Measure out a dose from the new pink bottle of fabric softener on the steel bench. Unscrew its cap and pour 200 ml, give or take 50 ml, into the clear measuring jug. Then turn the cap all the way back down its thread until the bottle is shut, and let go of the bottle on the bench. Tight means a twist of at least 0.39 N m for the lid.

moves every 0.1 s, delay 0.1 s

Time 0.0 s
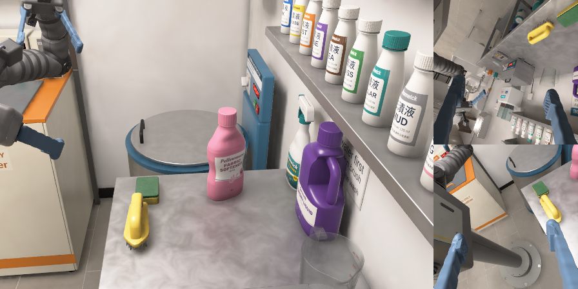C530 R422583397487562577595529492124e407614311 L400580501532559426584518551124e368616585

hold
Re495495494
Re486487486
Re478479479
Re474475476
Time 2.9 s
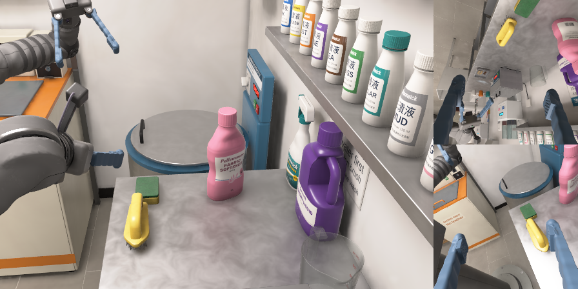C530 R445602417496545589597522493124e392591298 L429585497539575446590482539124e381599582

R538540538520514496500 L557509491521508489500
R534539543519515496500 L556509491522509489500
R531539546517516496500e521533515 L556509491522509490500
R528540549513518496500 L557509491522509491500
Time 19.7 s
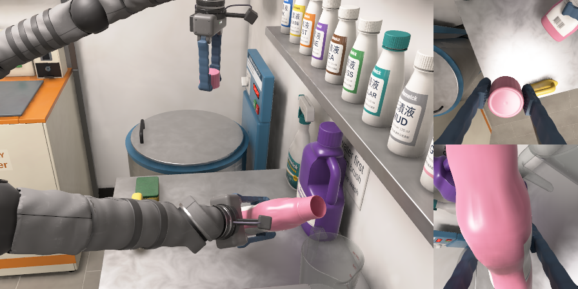C530 R532652431557548567513575435058e434581347 L499596487500600500467500406048e425560513

R494486505517500517500
R494485505515501515500e501495504
R494486505513500513500e500499500
R496490504509500509500
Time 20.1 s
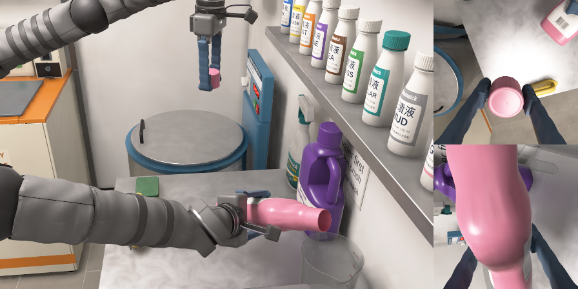C530 R530648433549545574500586448058e434579349 L499595487500600500467500406048e425560513

hold
hold
hold
hold
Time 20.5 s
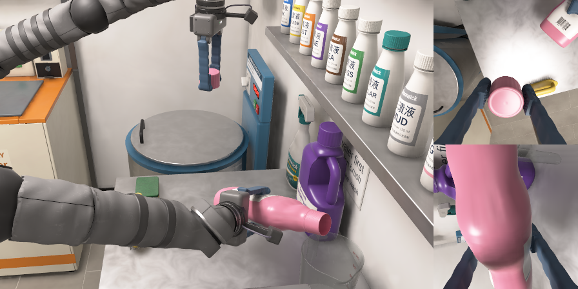C530 R530646434547544577495588453058e434579349 L499595487500600500467500406048e425560513

R498494501504499504500
R496489502508498508500e501501501
R496485503511498512500e501504500
R497484502511499512500e500507497
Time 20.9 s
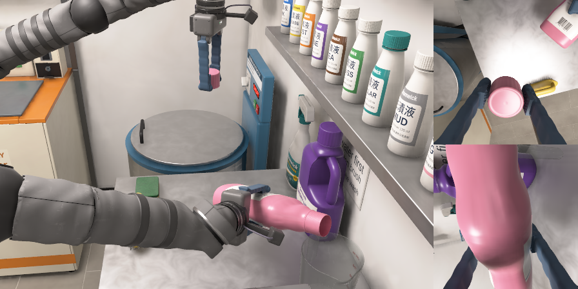C530 R529645434543542580491590457058e434579349 L499596487500600500467500406048e425560513

R498484501511500512500e500509496
R499483500511500511500e500509496
R500483500511500510500e500508497
R500485499509500508500e500506498
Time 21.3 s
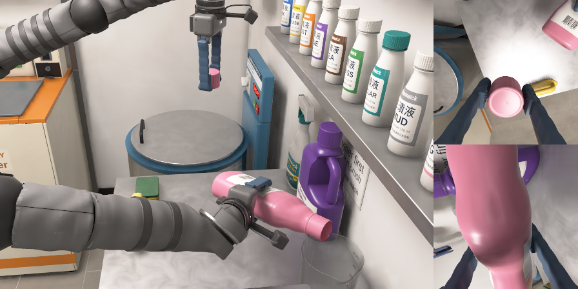C530 R528639435537537585477593470058e434582348 L499596487500600500467500406048e425560513

R500489499e500503498
R500493499
hold
hold
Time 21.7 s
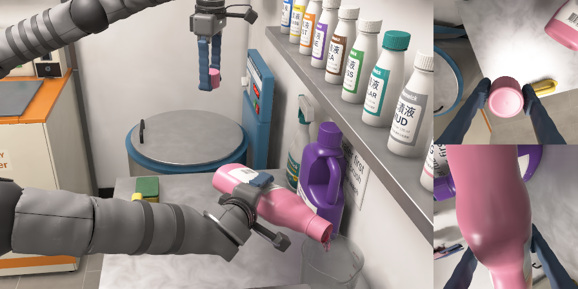C530 R528637435535534587473593475058e434583348 L499596487500600500467500406048e425560513

hold
hold
hold
hold
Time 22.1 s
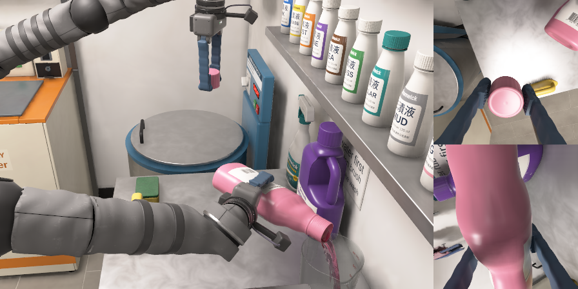C530 R528637435535534587473593475058e434583347 L499596487500600500467500406048e425560513

hold
hold
hold
hold
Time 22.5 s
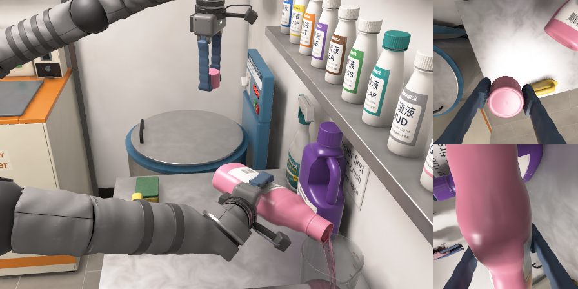C530 R528637435535534587473593475058e434583347 L499596487500600500467500406048e425560513

hold
hold
hold
hold
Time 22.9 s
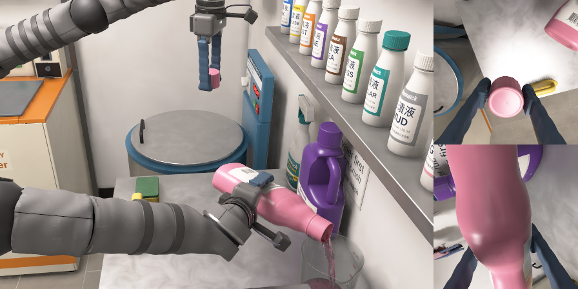C530 R528637435535534587473593475058e434583347 L499596487500600500467500406048e425560513

hold
hold
hold
hold
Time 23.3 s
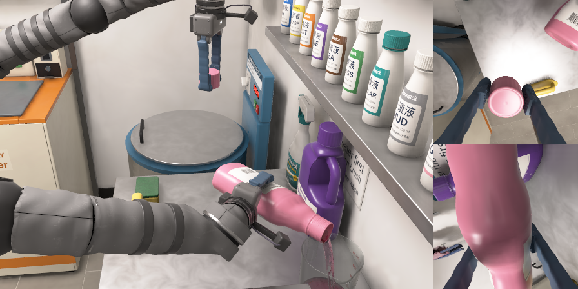C530 R528637435535534587473593475058e434583347 L499595487500600500467500406048e425560513

hold
hold
hold
hold
